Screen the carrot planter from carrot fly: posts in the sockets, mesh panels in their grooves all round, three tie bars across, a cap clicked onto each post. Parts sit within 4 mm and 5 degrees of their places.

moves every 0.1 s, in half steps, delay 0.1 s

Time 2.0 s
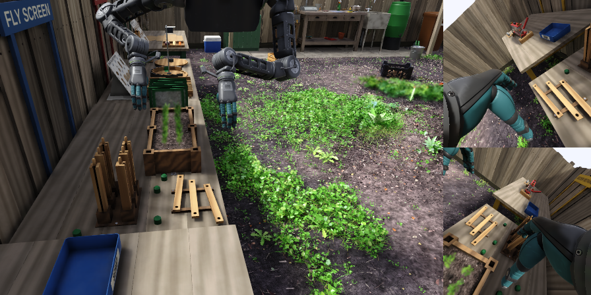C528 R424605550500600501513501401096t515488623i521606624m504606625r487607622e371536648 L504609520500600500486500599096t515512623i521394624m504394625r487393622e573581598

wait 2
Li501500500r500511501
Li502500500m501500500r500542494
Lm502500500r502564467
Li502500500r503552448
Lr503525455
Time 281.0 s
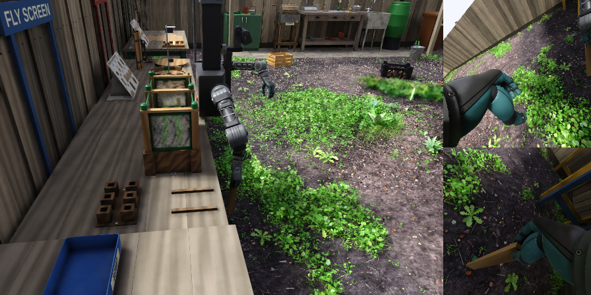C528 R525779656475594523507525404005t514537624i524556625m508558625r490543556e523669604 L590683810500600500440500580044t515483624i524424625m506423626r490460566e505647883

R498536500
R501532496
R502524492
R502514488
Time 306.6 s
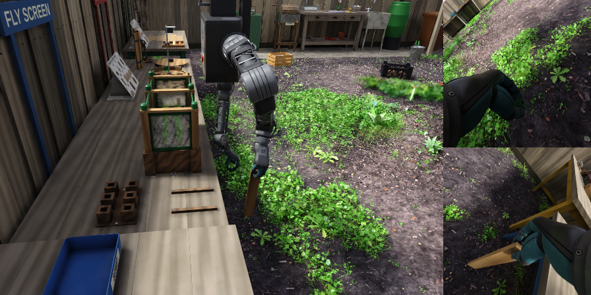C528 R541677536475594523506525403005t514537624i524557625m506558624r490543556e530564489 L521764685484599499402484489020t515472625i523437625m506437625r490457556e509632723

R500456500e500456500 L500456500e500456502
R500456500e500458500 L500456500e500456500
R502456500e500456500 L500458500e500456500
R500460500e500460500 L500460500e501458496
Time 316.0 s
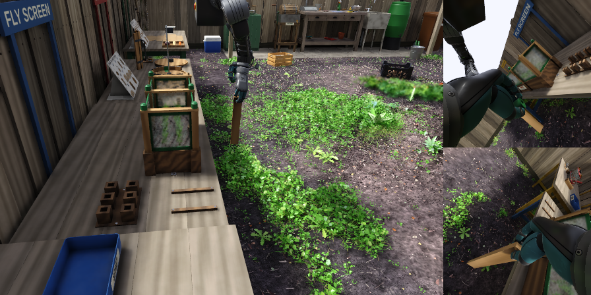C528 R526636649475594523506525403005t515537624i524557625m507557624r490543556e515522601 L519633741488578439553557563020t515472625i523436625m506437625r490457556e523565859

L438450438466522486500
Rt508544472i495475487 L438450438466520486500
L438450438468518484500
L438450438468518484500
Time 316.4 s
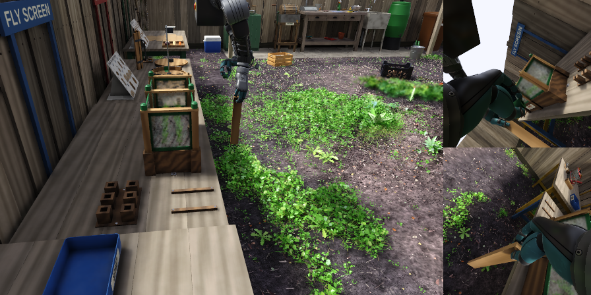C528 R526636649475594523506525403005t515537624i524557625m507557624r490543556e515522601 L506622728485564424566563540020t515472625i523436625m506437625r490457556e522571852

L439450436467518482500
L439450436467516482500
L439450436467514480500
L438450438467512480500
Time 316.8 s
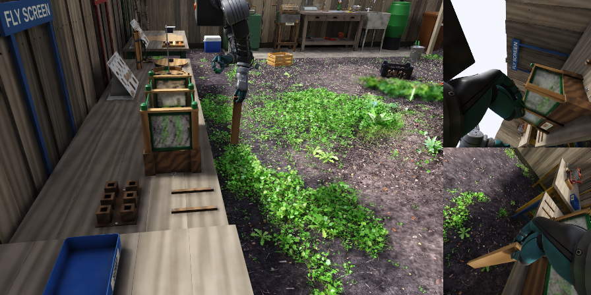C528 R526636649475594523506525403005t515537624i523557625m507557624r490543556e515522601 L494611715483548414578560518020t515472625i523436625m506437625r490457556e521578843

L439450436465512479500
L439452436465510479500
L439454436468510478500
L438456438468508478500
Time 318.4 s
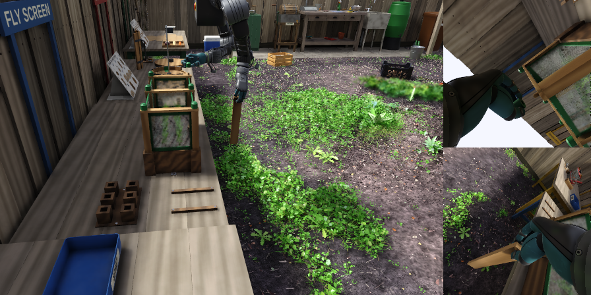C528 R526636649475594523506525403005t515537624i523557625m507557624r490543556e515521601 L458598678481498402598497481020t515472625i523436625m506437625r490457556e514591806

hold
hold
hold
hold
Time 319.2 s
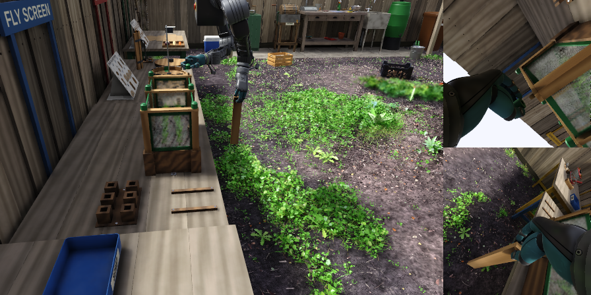C528 R526636649475594523506525403005t515537624i523557625m507557624r490543556e515521601 L458602678480498402598496481020t515472625i523436625m506437625r490457556e512591806

L504516501
L502506500
Lt500484496i500508498
hold
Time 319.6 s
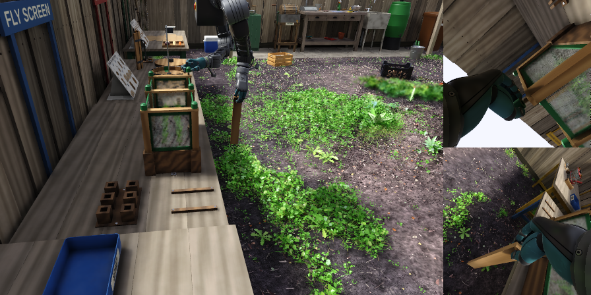C528 R526636649475594523506525403005t515537624i523557625m507557624r490543556e515521601 L458604678480497402598496481020t515472625i523436625m506437625r490457556e511592807

hold
hold
hold
Ri495476487m498478487 L500500498
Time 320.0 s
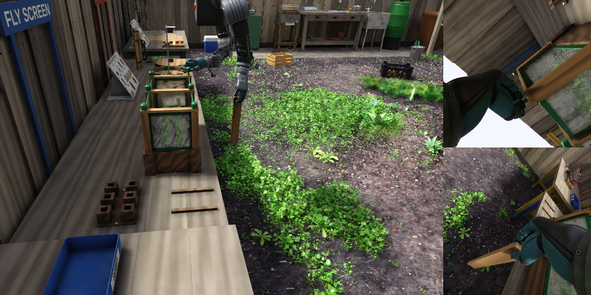C528 R526636649475594523506525403005t515537624i523557625m507557624r490543556e515521601 L458604678480497402598496481020t514472625i524437625m506437625r490457556e511592807

hold
hold
Ri494477488
hold
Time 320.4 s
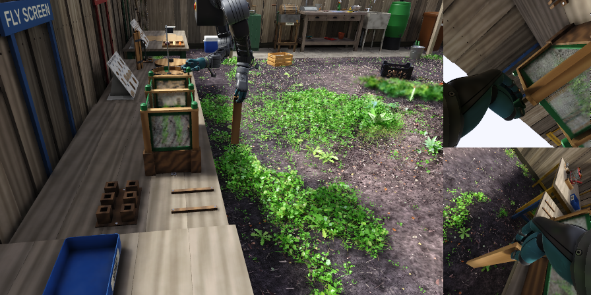C528 R526636649475594523506525403005t515537624i525556625m506557624r490543556e515521601 L458604678480497402598496481020t514472625i524437625m506437625r490457556e511592806

Lt502484496
L500502500
L502504502499500504500
L502504502501500506500
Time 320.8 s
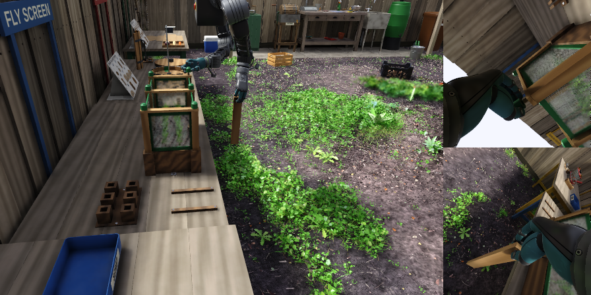C528 R526636649475594523506525403005t515537624i525556625m506557624r490543556e515521601 L458605678480497402598496481020t515472625i524437625m506437625r490457556e510592806

L500504502
L500504500
L500506500
L500506500
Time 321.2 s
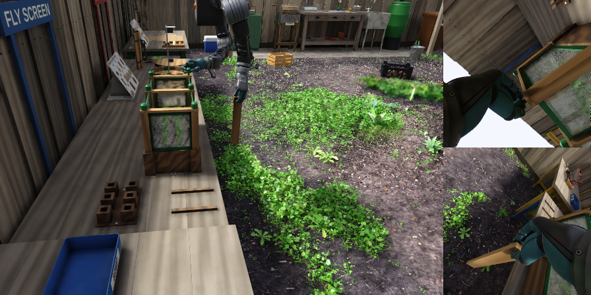C528 R526636649475594523506525403005t515537624i525556625m506557624r490543556e515521601 L458606678480497402598498480020t515472625i524437625m506437625r490457556e509592807

L500506500t503483495
L500506498
L500506498
L500506500
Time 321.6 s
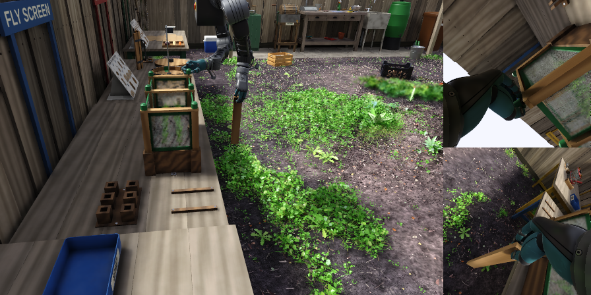C528 R526636649475594523506525403005t515537624i525556625m506557624r490543556e515521601 L458607678480497402598498481019t516472625i524437626m506437625r490457556e509592807

hold
L500504500
L500504500
L500500500
hold
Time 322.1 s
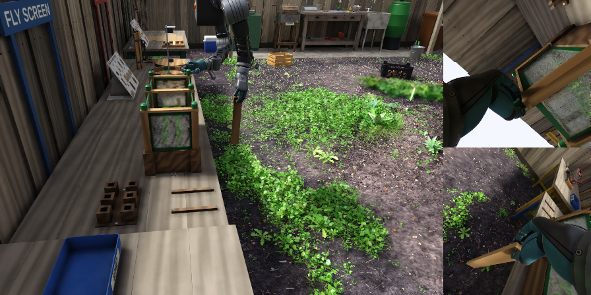C528 R526636649475594523506525403005t515537624i525556625m506557624r490543556e515521601 L458607678481497402598499481019t516472625i524437626m506437625r490457556e508592807

hold
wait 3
Lt501486496i498507498m500507498
Lt500493499i499503499m500503499
L500498500t500501500i500499500m500499500
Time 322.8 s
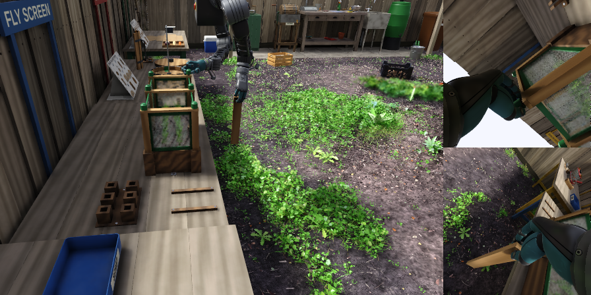C528 R526636649475594523506525403005t515537624i525556625m506557624r490543556e515521601 L458607678480497402598498481020t516472625i524437626m506437625r490457556e509592807

Lt500502500i501497500m500497500
Lt500504500i501495500m500495500
Rt510545472 Lt500510499i500489499m500489499r500501503
Lt500508500i500488500m500491500r500501505
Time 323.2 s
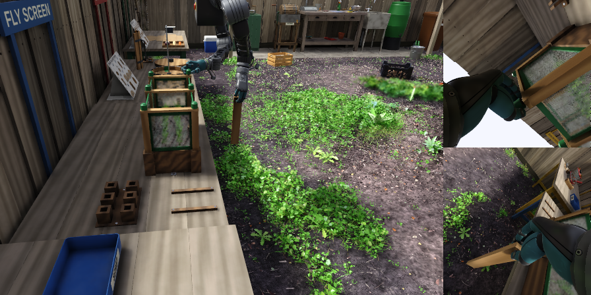C528 R526636649475594523506525403005t515537624i525556625m506557624r490543556e515521601 L458607678480497402598498481027t516475625i524433625m506433625r490457556e509592807

Lt500504499i499489499r500501505
Li500498500r500501505
Li500502500r500501505
Lt499500500r500501504
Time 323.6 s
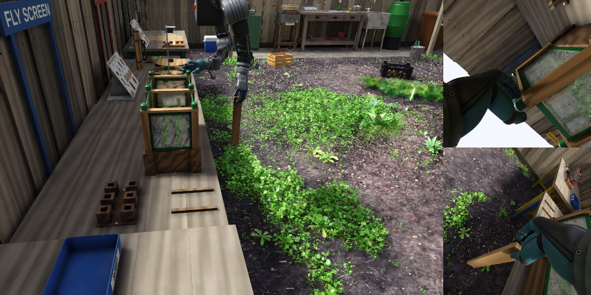C528 R526636649475594523506525403005t516537624i525557625m506557624r490543556e515521601 L458607678480497402598498481042t516481624i524423625m506426625r490459562e509592807

L502500502
L501498504i500501500
L504496521
L509494540
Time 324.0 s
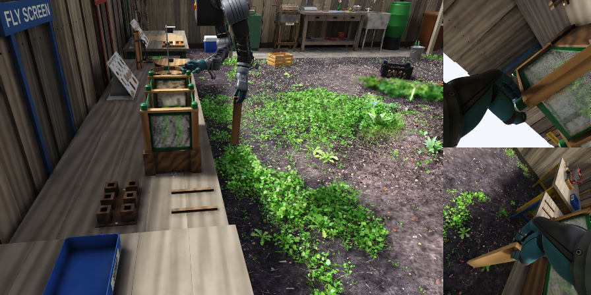C528 R526636649475594523506525403005t516537624i525557625m506557624r490543556e515521601 L458607679480497402598498481041t515481624i524425625m506426625r490459566e509592808

L513494559
L518494568
L530490571507500503500
L548486572517502507500
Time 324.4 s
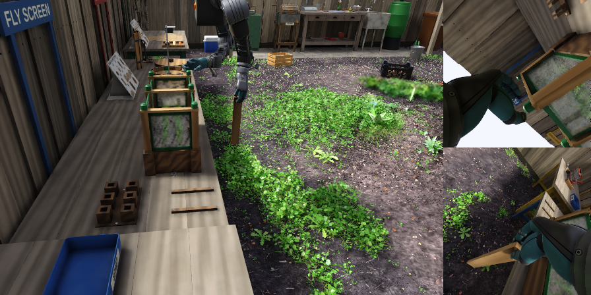C528 R526636649475594523506526403005t516537624i525557625m506557624r490543556e515521601 L461605690481497402598498481041t515481624i524426625m506426625r490459566e512590821

L567484567526504511500
L580484562532504512500
L585484555538502515500
L588484553538502515500
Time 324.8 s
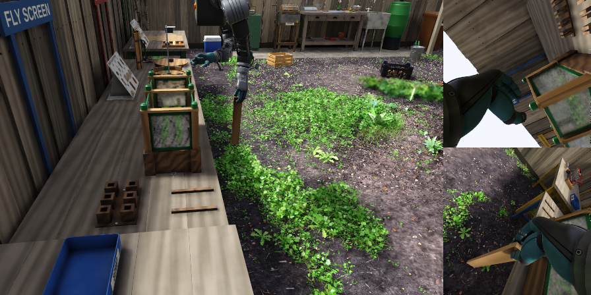C528 R526636649475594523506526403005t516537624i525557625m506557624r490543556e515521601 L475603704478515403597510480041t515481624i524426625m506425625r490459566e525581832

L588484553538502515500
L585484555538502513500
L588484553540500514500
L588484553540498516500
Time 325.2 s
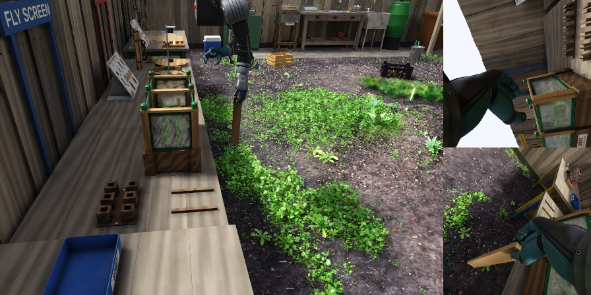C528 R526636649475594523506526403005t516537624i525557625m506557624r490543556e515521601 L492600715475538411596524483041t515481624i524426625m506425625r490459566e536570840

L590482553540496516500
L588480553538496515500
L590476553538494515500
L591476556538492515500
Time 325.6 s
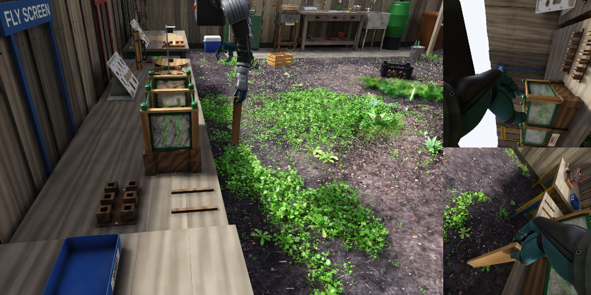C528 R526636649475594523506526403005t516537624i525557625m506557624r490543556e515521601 L510597726472558423593538494041t515481624i524426625m506425625r490459566e543559847

L593472556538488515500
L593470556538486515500
L591468556536486515500
L591466556536484513500
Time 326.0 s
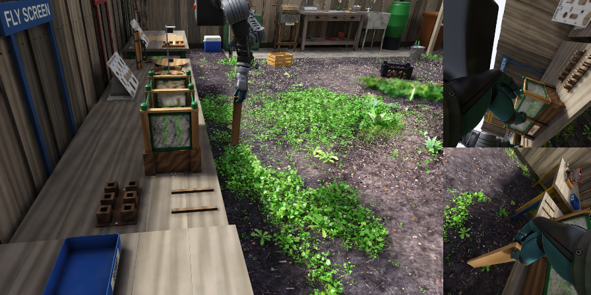C528 R526636649475594523506526403005t516537624i525557625m506557624r490543556e515521601 L528592738471573438588546513041t515481624i524426625m506425625r490459566e547547853

L593464556534482512500
L593460556534480512500
L591460556534480512500
L592460554535478511500
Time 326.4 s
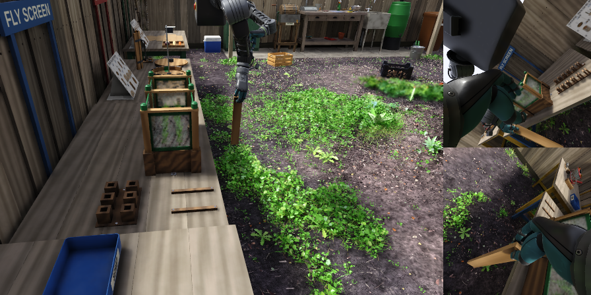C528 R526636649475594523506526403005t516537624i525557625m506557624r490543556e515521601 L547585750470583453580548535041t515481624i524426625m506425625r490459566e548536858

L594462554535478509500
L593462556533476508500
L589462555533476506500
L586464553531478506500
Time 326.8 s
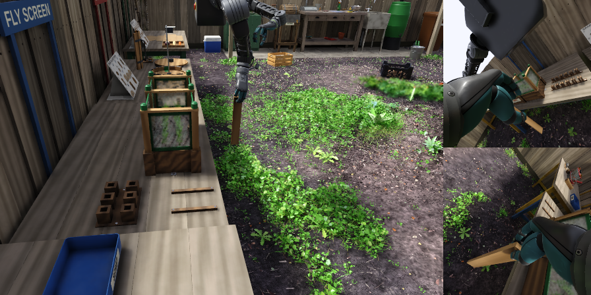C528 R526636649475594523506526403005t516537624i525557625m506557624r490543556e515521601 L565577762471591469570542558041t515481624i524426625m506425625r490459566e549527859

L572468542526482503500e513456494
L553478532520486502500
L529488520512492500500
L513496508
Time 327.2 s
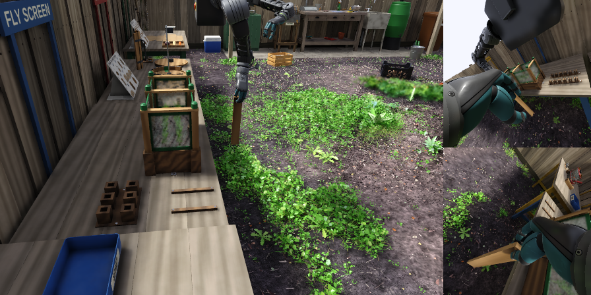C528 R526636649475594523506526403005t516537624i525557625m506557624r490543556e515521601 L579572771472594482561533572041t515481624i524426625m506425625r490459566e551520859

hold
L500500498500500500500
hold
B500500501
B500500506
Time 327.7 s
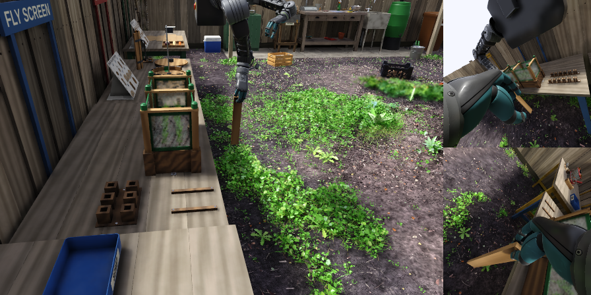C528 R526636649475594523506525403005t516537624i525557625m506557624r490543556e515521601 L579572771472594482560532573041t515481624i524426625m506425625r490459566e551520859

B500500514
B500500523
B500500532
Rt508545472i494476488 B500501541
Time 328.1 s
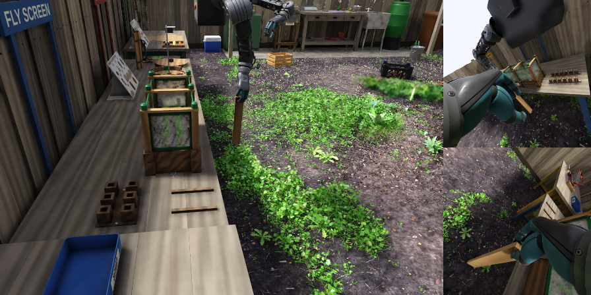C528 R530636650474594522510525404005t516537624i525557625m506557624r490543556e523521603 L578572775472594481557532576041t515481624i524426625m506425625r490459566e545520862

B500501550
B500501558
Ri495474487m499479488 B500500564
L500500500 B500500570
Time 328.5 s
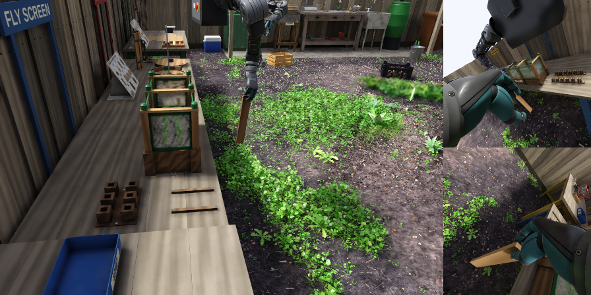C528 R542636658471594518524526406005t516537624i523558625m506557624r490543556e544521611 L572572788475594477546532583041t515481624i524426625m506425625r490459566e526520870

B500501576
B500501581
Ri494475487m500481489 B500501585
B500501587
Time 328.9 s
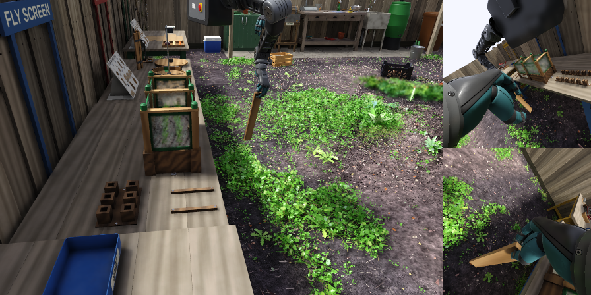C528 R559636672468594512543526413005t516537624i524557625m505557624r490543556e571521627 L561572805481594473527532591041t515481624i524426625m506425625r490459566e496520876

B500501589
Rt507545472m499480488 B501501589
B501501590
B500501588
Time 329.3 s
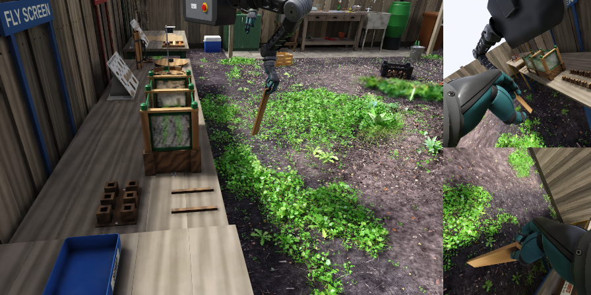C528 R574636692466594504563526427005t516537624i526557625m506557625r490543556e597521652 L543572822488594469504532595041t515481624i524426625m506425625r490459566e463520874

B500501586
B501500582
B501500579
B500501574
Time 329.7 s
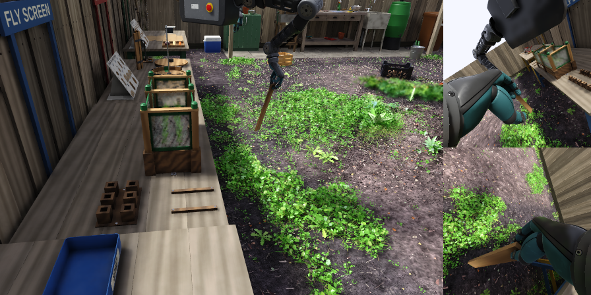C528 R584636714466594496578525443005t516537624i526557625m506557624r490543556e616521680 L523572833496594467482532593041t515481624i524426625m506425625r490459566e434520866

B500501568
B501500560
B501500553
B500500545
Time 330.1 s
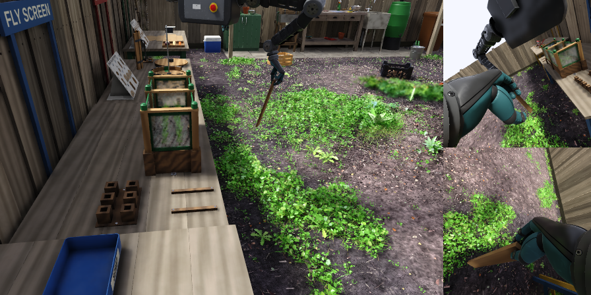C528 R588636733468594490587525459005t516537624i526557625m506557624r490543556e625521704 L506572839502594467465532588041t515481624i524426625m506425625r490459566e413520855

B500500537
B500500528
B500500519
B500500510
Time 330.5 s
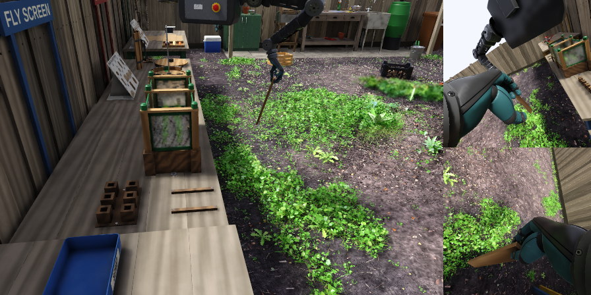C528 R588636743469594486591525468005t516537624i526557625m506557624r490543556e628521716 L496572840505594467456532584041t515481624i524426625m506425625r490459566e404520848

hold
hold
hold
R500504500 L500504500
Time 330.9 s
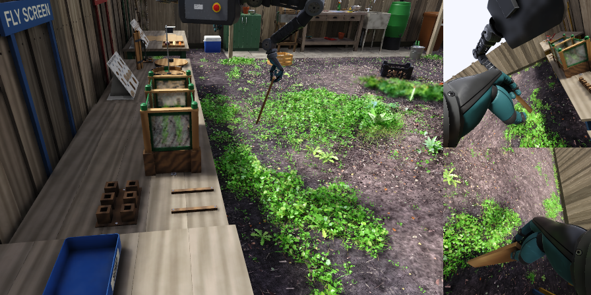C528 R588636744469594486591525468005t516537624i526557625m506557624r490543556e628521716 L495572840506594467456532584041t515481624i524426625m506425625r490459566e404520848

R500514500e500514500 L500516500e500516500
R500530500e500530500 L500530500e500532500
R500542500e500544500 L500544500e500544500
R500552500e500552502 L500552500e500548500
